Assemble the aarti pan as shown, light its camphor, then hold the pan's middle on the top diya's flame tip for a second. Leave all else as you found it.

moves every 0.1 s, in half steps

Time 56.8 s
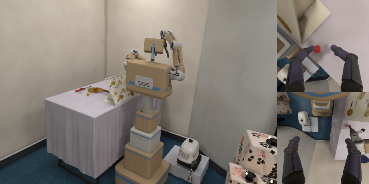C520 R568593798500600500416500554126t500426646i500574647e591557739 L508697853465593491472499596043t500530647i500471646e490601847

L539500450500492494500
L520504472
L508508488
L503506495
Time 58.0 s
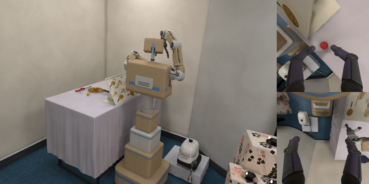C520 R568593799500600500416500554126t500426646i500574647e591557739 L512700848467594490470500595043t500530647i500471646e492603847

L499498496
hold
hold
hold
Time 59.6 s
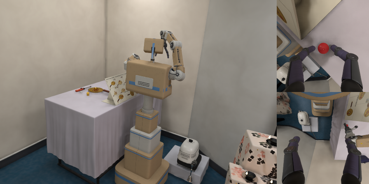C520 R568593799500600500416500554126t500426646i500574647e591557739 L511713849468594489469501595043t500530646i500471646e494612849

Lt500487499i500511500
Lt500488500i500511500
Lt500498500i500503500
Lt500496498i500508497
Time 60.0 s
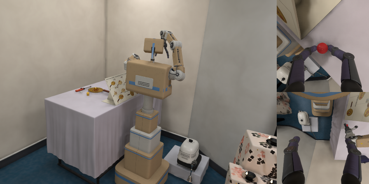C520 R568593799500600500416500554126t500426646i500574647e591557739 L511713849468594489469501595028t500522647i500477647e494612849

Lt500492496i500514495
Lt500490496i500515495
Lt500489496i500516495
hold
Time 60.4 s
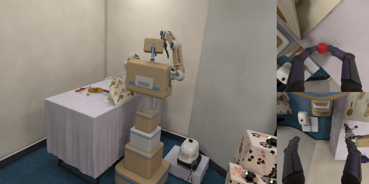C520 R568593799500600500416500554126t500426646i500574647e591557739 L511713849468594489469501595026t500521645i500478646e494612849

hold
L500480497
L500462497
L500442497
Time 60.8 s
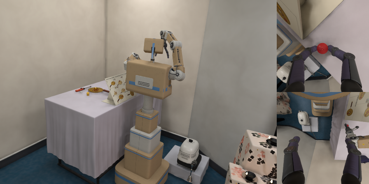C520 R568593799500600500416500554126t500426646i500574647e591557739 L511709849468594489470501595026t500521645i500478646e493609848

L499428498e491452492
L488430510501496502500e485454492
L473446524500494503500e481462493
L450468546498490501500e470478497
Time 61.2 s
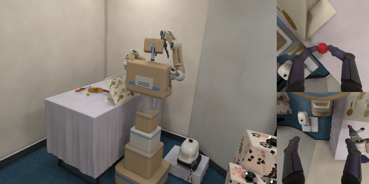C520 R568593798500600500416500554126t500426646i500574647e591558739 L507695853468594488467500594026t500521645i500478646e488600847

L430486566500486500500e459496501
L417498569500486500500e457506503
L409498563501486502500
L404500554501486502500
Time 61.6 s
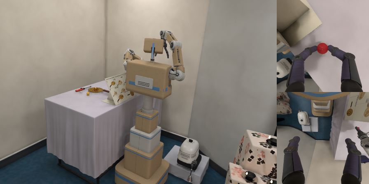C520 R568593799500600500416500554126t500426646i500574647e591558739 L492695866469594485458501591026t500521645i500478646e479600847

L402500546501488502500
L398502538501490502500
L397504531503490500500
L393504524503492500500
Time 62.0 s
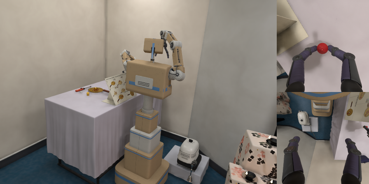C520 R568593799500600500416500554126t500426646i500574647e591557739 L468697876471594482449501586026t500521645i500478646e468603847

L391504518501492502500
L390504511
L392504504503496503500
L390504498
